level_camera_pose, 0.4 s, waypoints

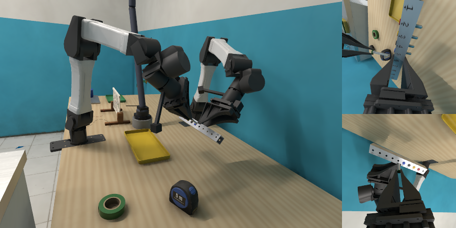R 71 202 566, 65 60 47, -76 43 49, 9. L 128 237 613, -52 75 -41, 62 66 42, 25. Camera 384, 2 33 94, 100 -8 0
R518551392565560547424543549009 L532559403448575459562566542025

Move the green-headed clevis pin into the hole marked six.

R519552392570559539430547554000 L532559403448575459562566542015
